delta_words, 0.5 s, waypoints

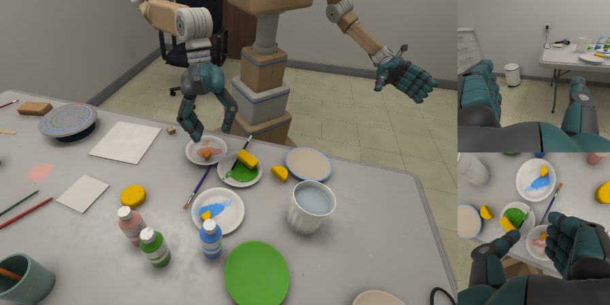R -50 426 511, 13 93 -35, -99 13 -4, 57, tips 0 -43 180, 43 39 183, 14 39 183, -14 39 183, -43 39 183. L 730 490 844, -13 9 -99, -99 -1 13, 156, tips 0 97 180, 43 -93 183, 14 -93 183, -14 -93 183, -43 -93 183. Camera 589, 0 72 69, 100 -1 0

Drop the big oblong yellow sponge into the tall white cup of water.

R right 88 down 51 away 8 tipnear 1 ccw 30 tipleft 14 close 1t500500500i500501500m500501500r500501500l500501500 L right 0 tipaway 0
